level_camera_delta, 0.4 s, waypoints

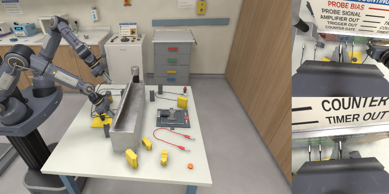R -212 649 751, 53 85 -6, -10 0 -99, 10. L -255 515 946, 54 84 -6, -11 0 -99, 11. Base. Camera 1574, -2 57 82, 100 4 0

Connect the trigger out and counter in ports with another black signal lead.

R501500499500500498490 L501501500500500500489 B500500500
